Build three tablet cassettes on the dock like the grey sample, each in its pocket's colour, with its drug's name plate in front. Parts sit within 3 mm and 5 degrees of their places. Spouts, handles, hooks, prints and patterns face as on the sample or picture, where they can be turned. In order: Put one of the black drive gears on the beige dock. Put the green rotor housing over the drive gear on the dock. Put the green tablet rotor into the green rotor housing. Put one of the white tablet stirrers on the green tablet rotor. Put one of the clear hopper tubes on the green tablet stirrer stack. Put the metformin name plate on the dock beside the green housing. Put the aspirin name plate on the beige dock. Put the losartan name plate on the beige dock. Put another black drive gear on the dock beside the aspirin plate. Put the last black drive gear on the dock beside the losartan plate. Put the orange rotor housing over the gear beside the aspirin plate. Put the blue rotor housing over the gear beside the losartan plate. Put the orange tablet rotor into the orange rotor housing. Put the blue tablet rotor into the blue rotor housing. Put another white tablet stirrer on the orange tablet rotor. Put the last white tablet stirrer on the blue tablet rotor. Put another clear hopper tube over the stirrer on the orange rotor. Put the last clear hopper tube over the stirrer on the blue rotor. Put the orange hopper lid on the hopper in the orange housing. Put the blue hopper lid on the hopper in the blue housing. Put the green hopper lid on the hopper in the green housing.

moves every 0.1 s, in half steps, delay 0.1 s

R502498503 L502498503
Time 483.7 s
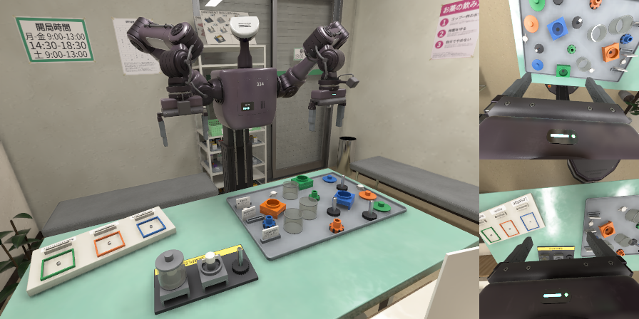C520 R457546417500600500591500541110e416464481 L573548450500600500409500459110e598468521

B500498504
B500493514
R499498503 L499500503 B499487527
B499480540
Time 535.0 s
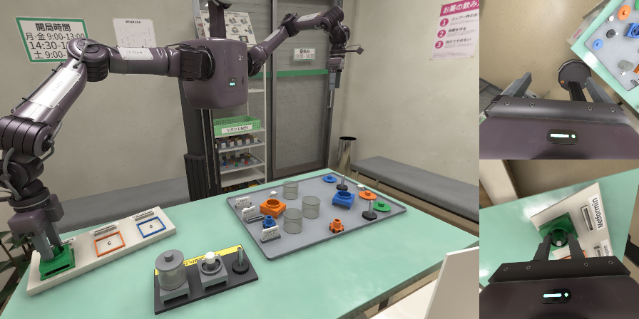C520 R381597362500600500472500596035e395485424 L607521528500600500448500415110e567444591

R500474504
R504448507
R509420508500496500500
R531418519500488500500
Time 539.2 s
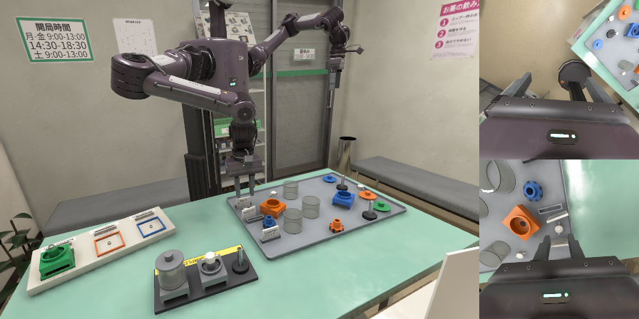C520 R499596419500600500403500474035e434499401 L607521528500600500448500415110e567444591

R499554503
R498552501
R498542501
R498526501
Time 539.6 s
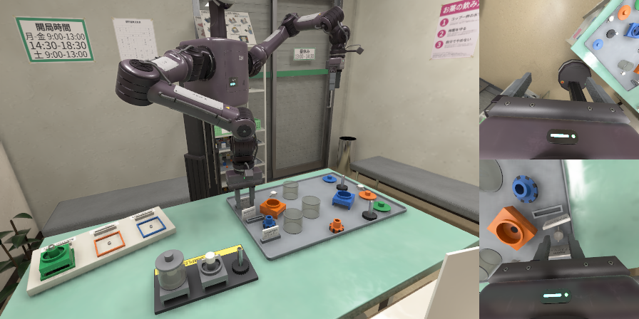C520 R499606419500600500403500474035e436502401 L607522528500600500448500415110e567444591

R499514503
R499506503
hold
hold
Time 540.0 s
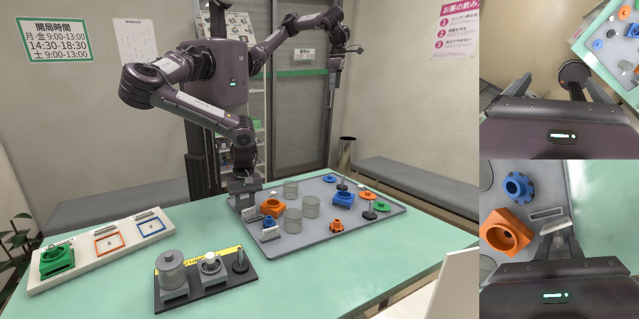C520 R499611419500600500403500474035e437504401 L607521528500600500448500415110e567444591

R498498501500500500476
hold
hold
hold
hold
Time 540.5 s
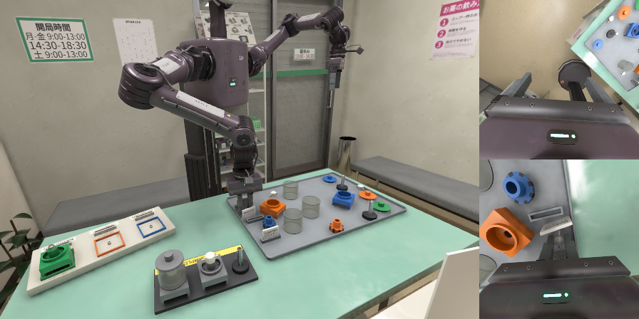C520 R499611419500600500403500474020e437504401 L607521528500600500448500415110e567444591

hold
R498496501
R496484500
R492470498
R473452490500506500500
R449440479500512500500
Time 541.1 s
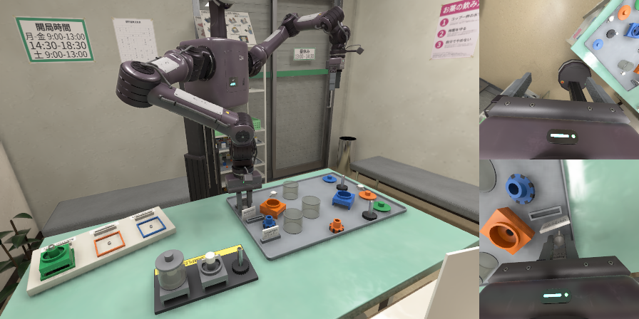C520 R498608419500600500403500474020e435502401 L607522528500600500448500415110e567444591

R429444469500516500500
R414456462500520500500
R407468458500524500500
R406478457501526502500
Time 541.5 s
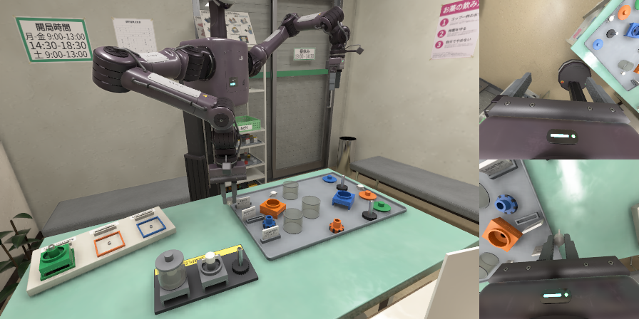C520 R484596412500600500401500486020e418492406 L607521528500600500448500415110e567444591

R406484457501528502500
R406486457500528500500e439466551
R406486457500528500500e443472553
R405486458500530500500
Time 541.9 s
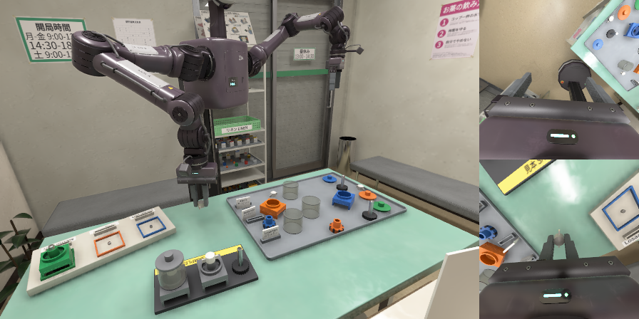C520 R463592402500600500400500507020e403482417 L607522528500600500448500415110e567444591

R404488456500530500500
R404488456498530501500
R405486458498530501500
R405486458500530500500e478488533
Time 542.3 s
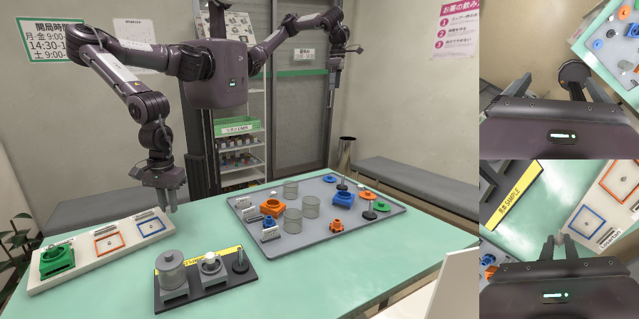C520 R440589391500600500405500532020e393474429 L607521528500600500448500415110e567444591

R406486457500528500500
R406488457500528500500
R405488458498528501500
R405486458498528501500
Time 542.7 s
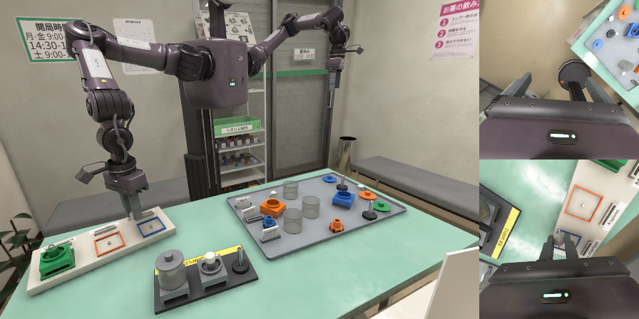C520 R419587380500600500415500552020e390473434 L607521528500600500448500415110e567444591

R405486458500526500500e501502497
R405490458500524500500e505510488
R406494457498522501500e508514482
R409500457498518501500e513518474
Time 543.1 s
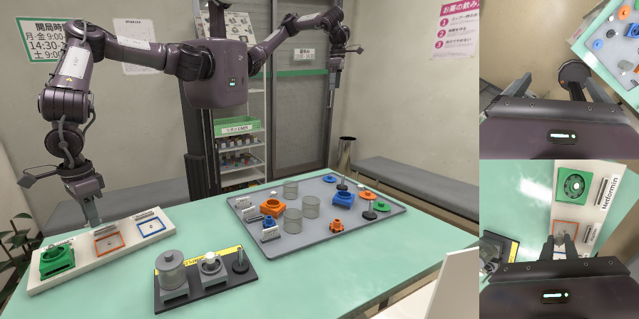C520 R400585372501600500425500566020e390473433 L607521528500600500448500415110e567444591

R420508465498510501500
R439514473
R464516486
R484514495500500500500
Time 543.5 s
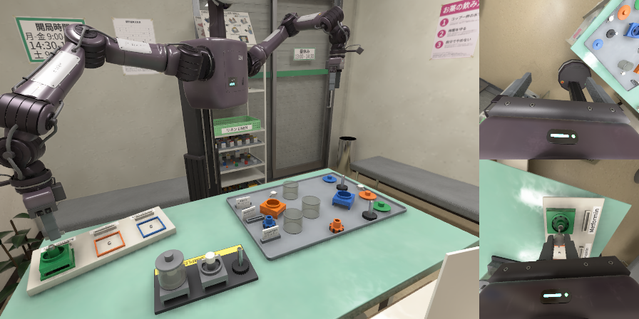C520 R383587363500600500431500573020e393477427 L607521528500600500448500415110e567444591

R494508501
R499504503
hold
hold
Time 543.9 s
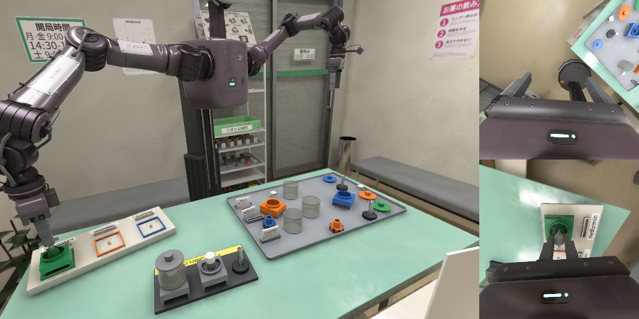C520 R381589362500600500431500573020e395479426 L607521528500600500448500415110e567444591

hold
R499502503
R499506503
R499508503
R499506503
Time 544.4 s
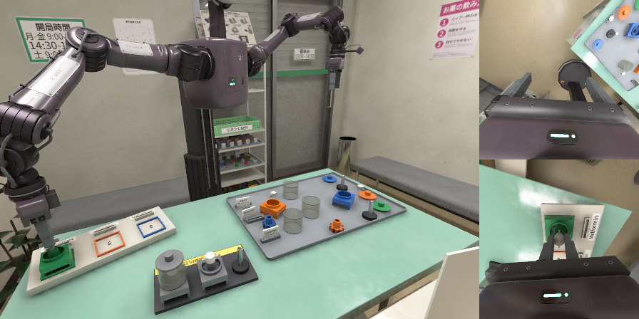C520 R381590362500600500431500573020e395479425 L607521528500600500448500415110e567444591

R501506502
R500508504
R500508504
R499508503
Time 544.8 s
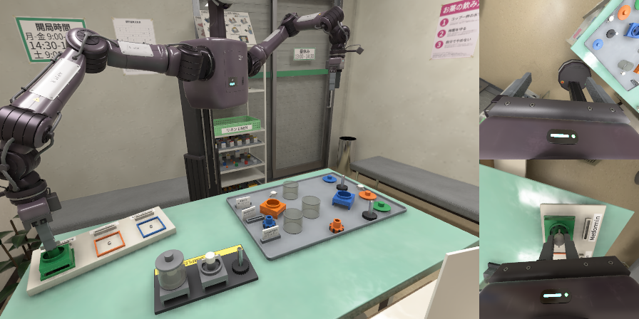C520 R381592362500600500431500573020e395480425 L607521528500600500448500415110e567444591

R499510503
R499510503
R499508503
hold
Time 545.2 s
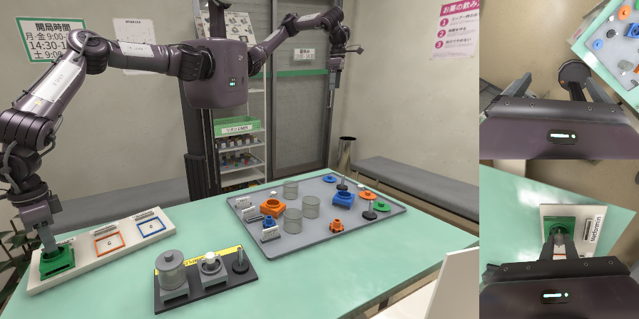C520 R381593362500600500431500573020e396481424 L607522528500600500448500415110e567444591

hold
R499510503
R499512503
hold
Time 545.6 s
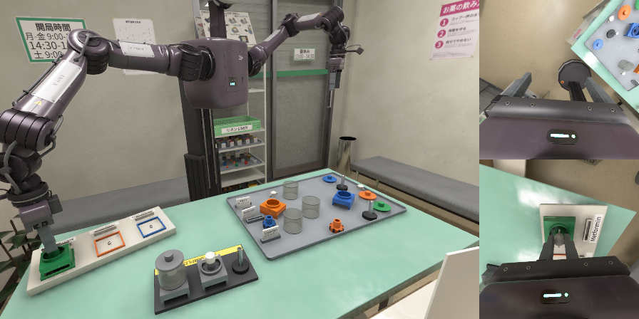C520 R381593362500600500431500573020e396481424 L607522528500600500448500415110e567444590

hold
hold
R499506503501500502540
R499500503501500502540
R499498503502500499540
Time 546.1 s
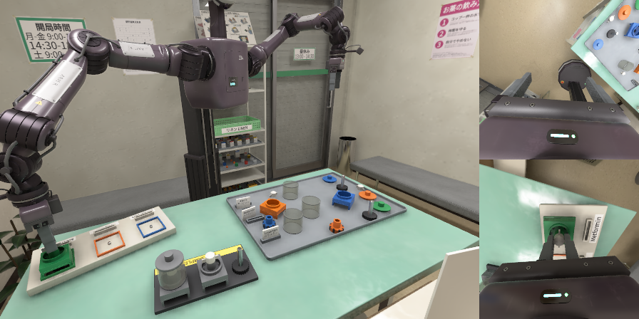C520 R381593362500600500431500573020e396481424 L607522528500600500448500415110e567444590

R499498503500500500540
R500498504500500500540
R500494504500500500527
R498482504
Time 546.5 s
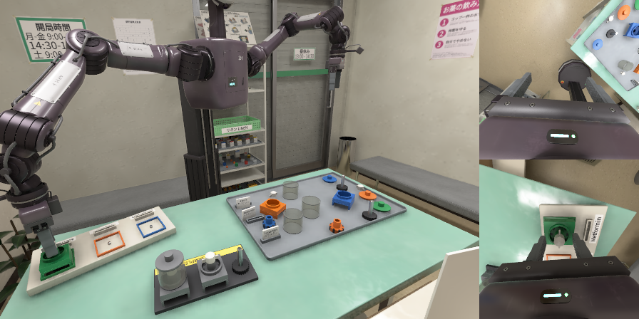C520 R381594362500600500431500573059e396481424 L607521527500600500448500415110e567444590

R499466503
R503440505
R513420511
R539424524
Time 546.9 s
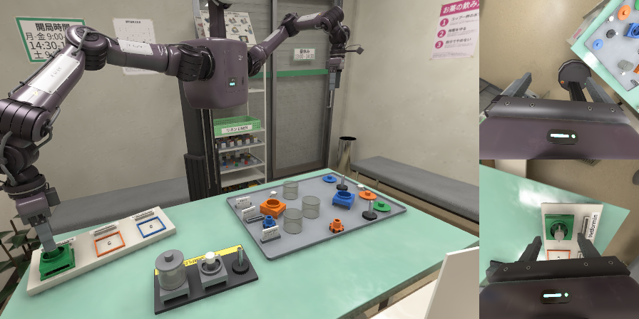C520 R381586362500600500431499573072e394477426 L607521528500600500448500415110e567444591

R565442537e477472545
R583470545
R593496546
R596510544
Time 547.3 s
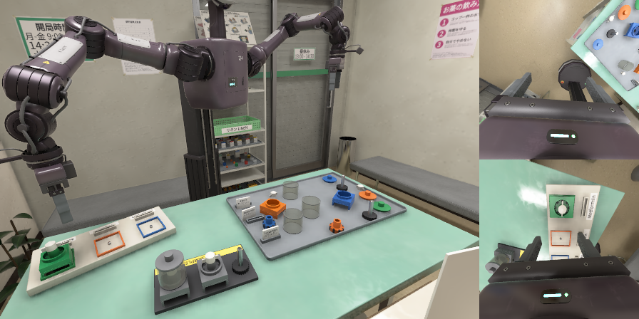C520 R394574369499600500431500573072e390470436 L607522528500600500448500415110e567444591

R595514542
R595514542
R596512540e500520488
R598512539
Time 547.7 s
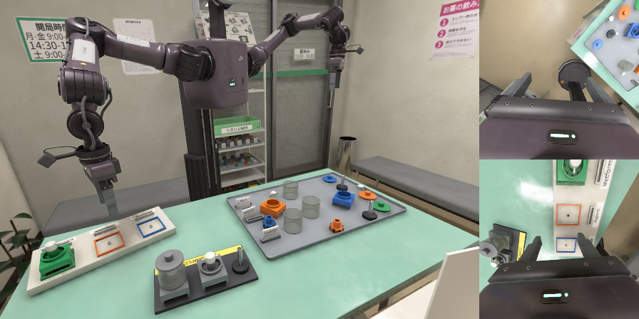C520 R415577378499600500432499573072e389470437 L607521528500600500448500415110e567444590

R597514537
R598514534
R599514533
R600514531
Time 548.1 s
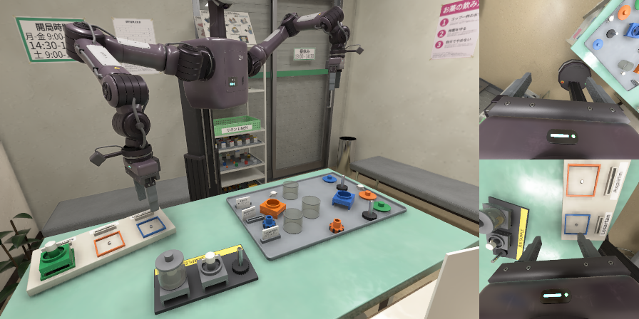C520 R440580387500600500432499573072e393476429 L607521528500600500448500415110e567444590

R601512528
R600512526
R601514523
R602514522
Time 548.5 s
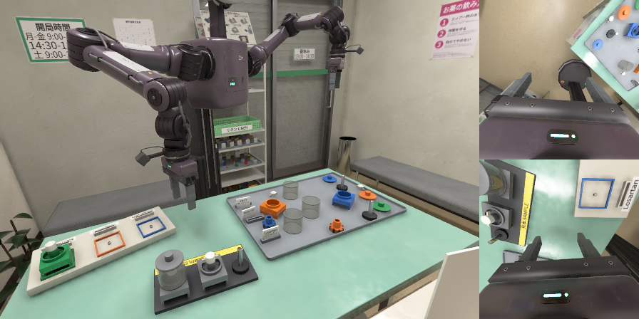C520 R463583392500600500431500573072e403483416 L607521528500600500448500415110e567444591

R601514521
R602512518
R603512515
R601512512
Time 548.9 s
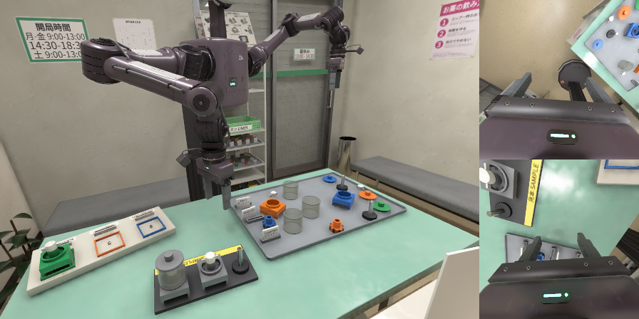C520 R483586395500600501431499573072e416489407 L607521528500600500448500415110e567444591

R603512511e596534466
R603512508
R602512506
R601514504
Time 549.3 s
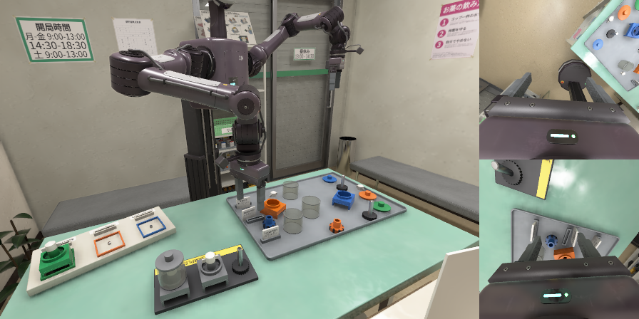C520 R509590397500600501431499573072e442499399 L607521528500600500448500415110e567444591

R599512504
R586510502
R569508500
R546504499
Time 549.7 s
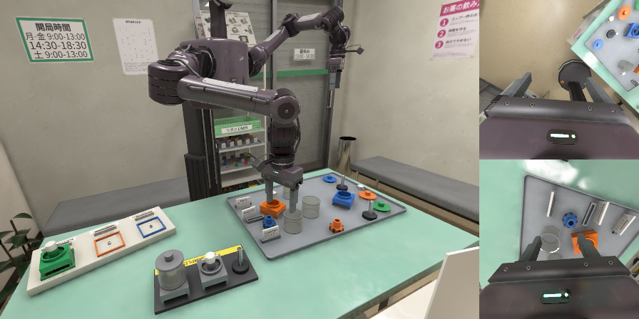C520 R529593397499600501431499573072e461504399 L607522528500600500448500415110e567444591

R526502501
R510500501
hold
hold
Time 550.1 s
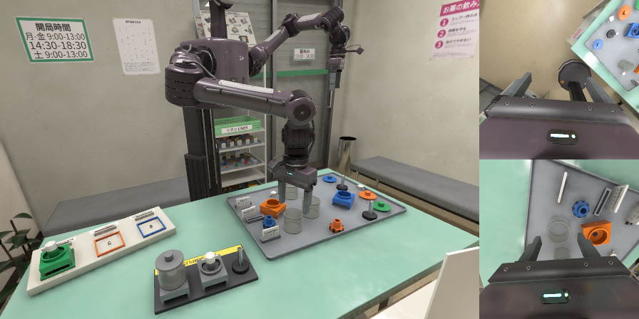C520 R535594397500600500431499573072e464504400 L607521528500600500448500415110e567444591

hold
hold
R496512500
R496528500
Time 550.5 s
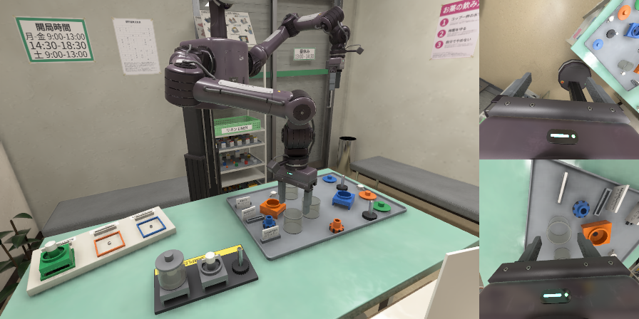C520 R535595397500600500431500573072e464505400 L607522528500600500448500415110e567444591

R497538502
R497538502
R498530501
R498518501e511502503
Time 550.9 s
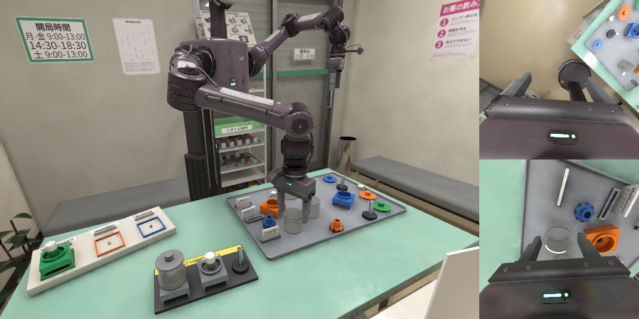C520 R534602397500600500431499573072e465507401 L607522528500600500448500415110e567444591

hold
R498500501
hold
hold
R499498503499500498477
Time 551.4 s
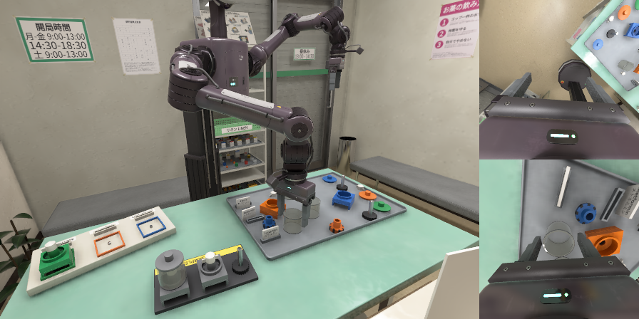C520 R534604397500600500431500573072e466507401 L607521528500600500448500415110e567444591

hold
R497498502500500500500
hold
R498498501
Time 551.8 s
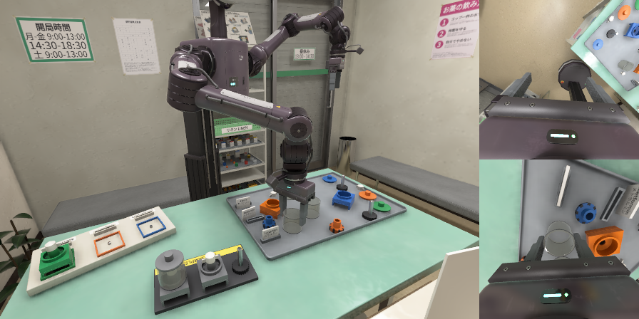C520 R534604397500600500431500573057e465507401 L607522528500600500448500415110e567444591

hold
R498496501
R497484502500500500490
R491468500
R475446496
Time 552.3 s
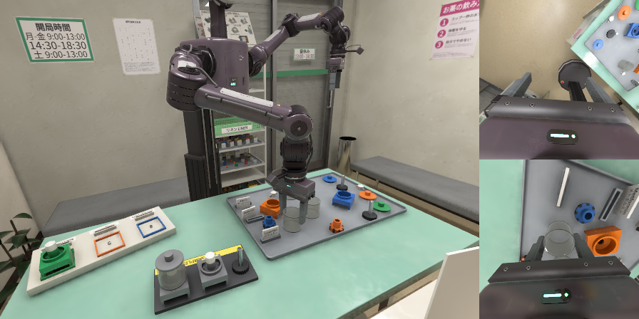C520 R534601397500600500431500573057e464506400 L607522528500600500448500415110e567444591

R453432490
R428436486
R410450482
R401464480
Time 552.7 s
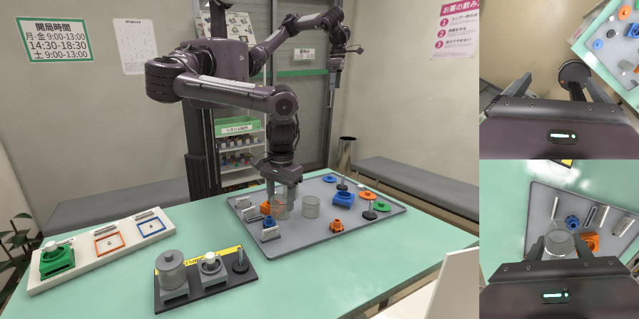C520 R522589394500600500431500573057e453501399 L607522528500600500448500415110e567444591

R399474479
R399484479
R399488479
R396488479
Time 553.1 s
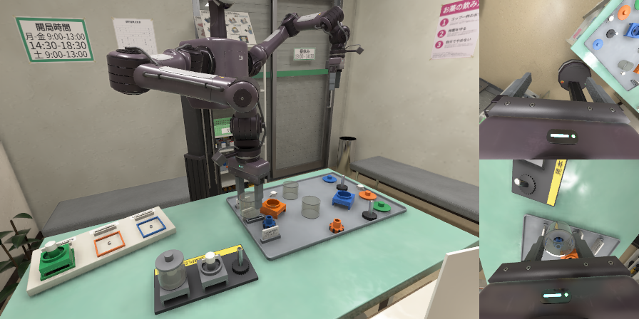C520 R500584389500600500431500573057e432495400 L607521528500600500448500415110e567444591

R396488479
R396488479
R396488479
R396488479
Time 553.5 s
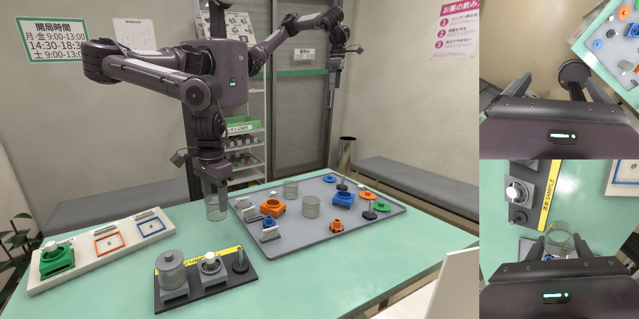C520 R477582384500600500431500573057e414488408 L607521528500600500448500415110e567444591

R397488480e441478545
R397488480
R399488479
R396490479
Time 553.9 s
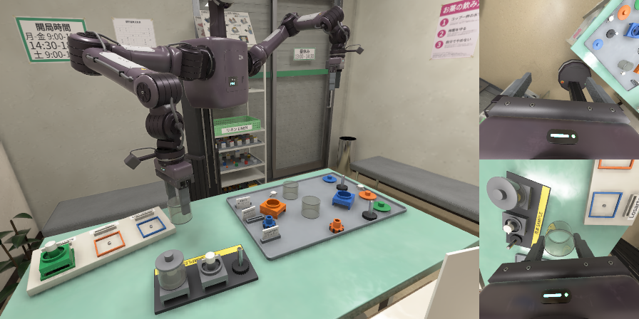C520 R451579378500600501431500573057e398481421 L607521528500600500448500415110e567443591

R396488479
R396488479498500501500
R397488480
R397488480e484488528
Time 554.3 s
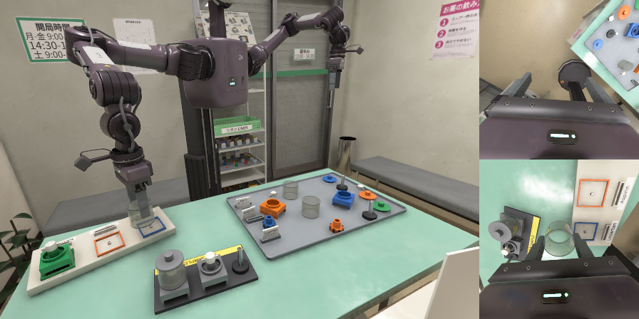C520 R431577374500600500431500573057e393477428 L607521528500600500448500415110e567443591

R398488478e489492520
R396488479e494492513
R397490480
R397494480
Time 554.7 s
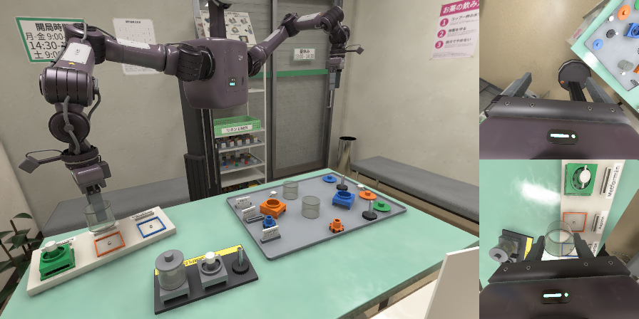C520 R405575368500600500431500573057e390474434 L607521528500600500448500415110e567444591

R397498480
R400508478
R410524482
R441542490
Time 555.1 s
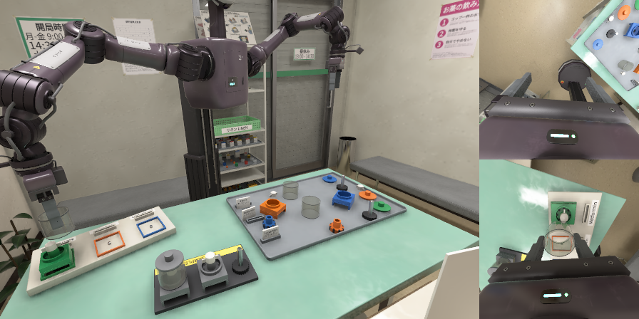C520 R386577363500600500431500573057e391474432 L607521528500600500448500415110e567444591

R477554497
R497544502
R502524503
R500510504
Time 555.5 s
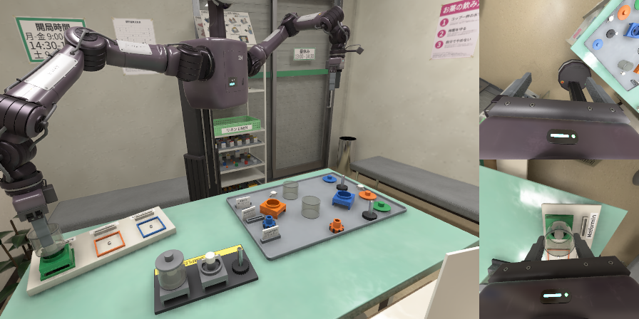C520 R380587362500600500431500573057e394478427 L607521527500600500448500415110e567444591

R500504504
hold
hold
hold
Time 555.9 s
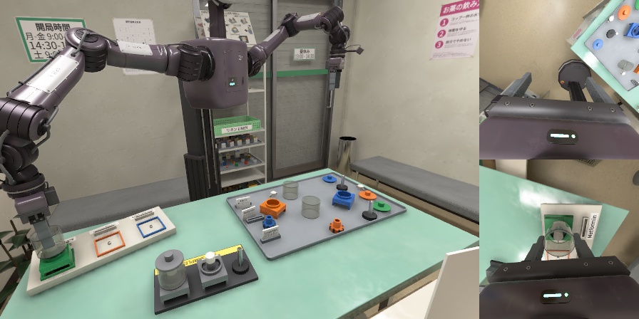C520 R380588362500600500431500573057e394479427 L607521528500600500448500415110e567444591

hold
R499498503
hold
R501500502
R501506502
R501508502
R500508500
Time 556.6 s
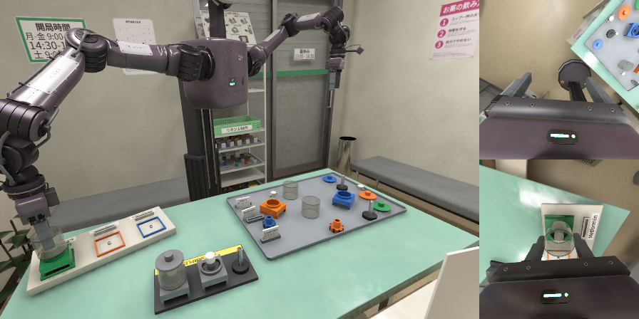C520 R381589362500600500431500573057e394480426 L607521528500600500448500415110e567444591

R499508503
R499508503
R499510503
R499512503
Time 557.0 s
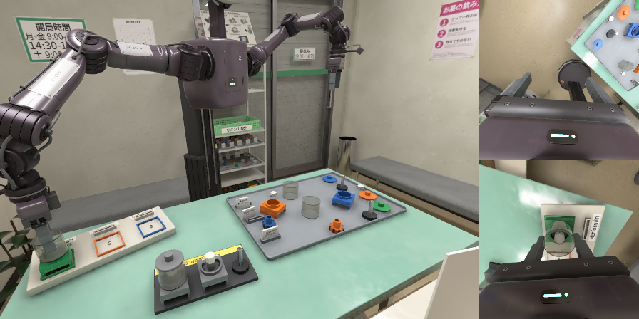C520 R381591362500600500431500573057e395481425 L607521528500600500448500415110e567444591

R499510503
hold
hold
R499510503
R499512503
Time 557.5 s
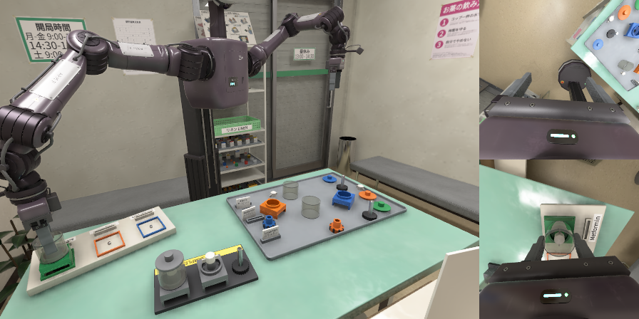C520 R381592362500600500431500573057e395481425 L607522528500600500448500415110e567444590

hold
hold
hold
R499506503500500500511e498506501
R499500503e496506505
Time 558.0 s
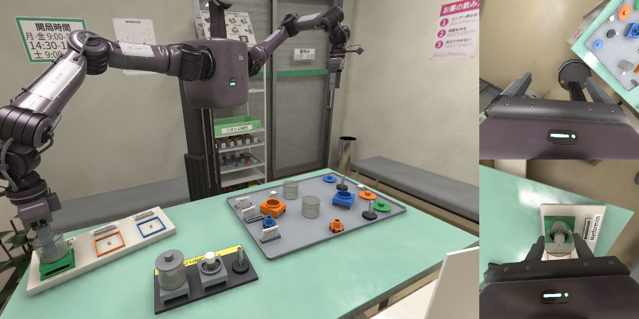C520 R381592362500600500432500573057e395481424 L607522528500600500448500415110e567444590

R499498503
hold
hold
R500494504
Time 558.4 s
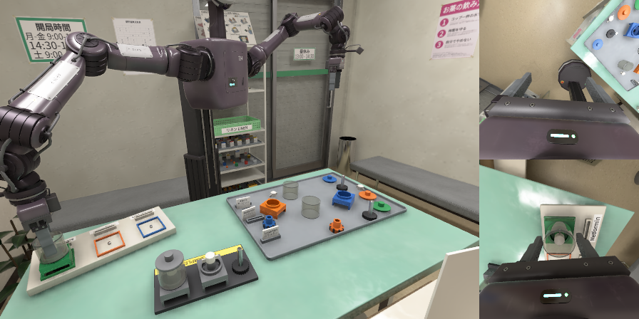C520 R381592362500600500431500573068e394482425 L607521527500600500448500415110e567444590

R499484503
R499468503
R499442503
R506420506
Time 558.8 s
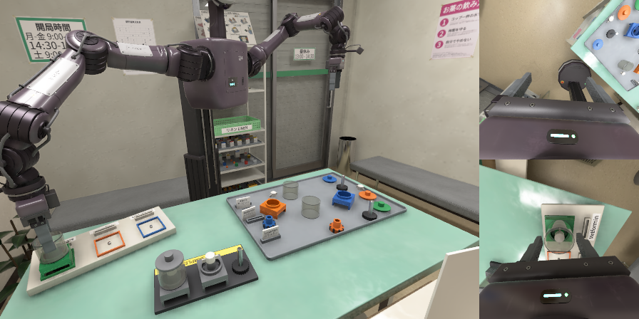C520 R381588362500600500431500573068e394480426 L607521528500600500448500415110e567444591

R527418515
R553434525500502500500
R576468533500504500500
R589500539502504499500e485504522
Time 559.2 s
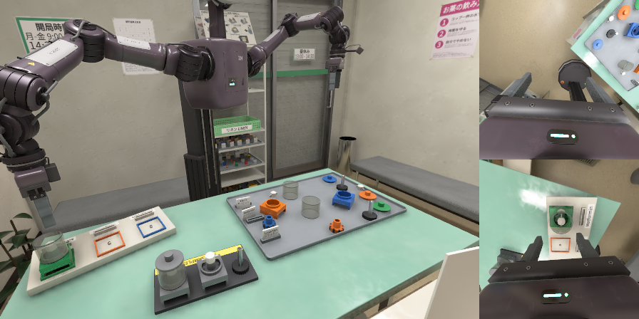C520 R387572364500600500432500573068e391472433 L607521528500600500448500415110e567444591

R594516541502506499500e487514514
R593518539500506500500e492514507
R593518542500506500500
R593518542499506498500
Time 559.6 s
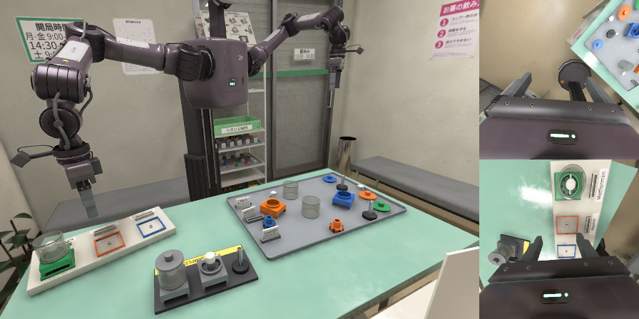C520 R410575374499600500435500576068e388474437 L607521528500600500448500415110e567444590

R594518541501506497500
R594518541502506499500
R594518541500506500500
R594518541500506500500e516522468
